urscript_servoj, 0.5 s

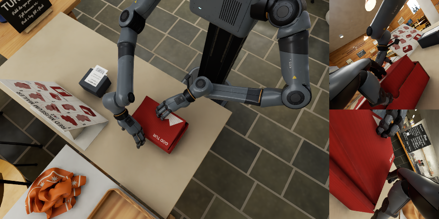R joints 52 27 -55 61 85 -46 -76, 685 -49 858, 37 2 -93, -5 100 0, 96, tips 17 -12 122, 29 105 124, 6 107 125, -18 106 121. L joints 34 51 -80 111 -32 -45 96, 509 16 909, 41 -20 -89, -81 37 -46, 52, tips 17 -15 123, 27 -83 125, 6 -82 124, -15 -76 121. Torso joints 740. Base. Camera 752 246 1821, -26 -24 -93, -61 79 -4
servoj([0.9070, 0.4679, -0.9521, 1.0600, 1.4904, -0.8087, -1.3215]) # right
rq_move(0) # right
set_thumb([0.017, -0.012, 0.122]) # right
set_index([0.029, 0.105, 0.124]) # right
set_middle([0.006, 0.107, 0.125]) # right
set_ring([-0.018, 0.106, 0.121]) # right
servoj([0.5851, 0.8943, -1.4008, 1.9400, -0.5517, -0.7895, 1.6838]) # left
rq_move(118) # left
set_thumb([0.017, -0.015, 0.123]) # left
set_index([0.027, -0.083, 0.125]) # left
set_middle([0.006, -0.082, 0.124]) # left
set_ring([-0.015, -0.076, 0.121]) # left
set_torso([0.740])
set_base([0.000, 0.000, 0.0000])

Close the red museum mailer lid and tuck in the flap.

servoj([0.9374, 0.4822, -0.9392, 1.0756, 1.4888, -0.8404, -1.2903]) # right
set_thumb([0.017, -0.008, 0.123]) # right
set_index([0.029, 0.104, 0.124]) # right
set_middle([0.006, 0.106, 0.125]) # right
servoj([0.7858, 0.8381, -1.4477, 2.0364, 0.1097, -1.0781, 1.4318]) # left
rq_move(103) # left
set_thumb([0.017, -0.012, 0.123]) # left
set_index([0.027, -0.086, 0.125]) # left
set_middle([0.006, -0.084, 0.125]) # left
set_ring([-0.015, -0.079, 0.121]) # left
set_base([0.000, 0.000, -0.0002])
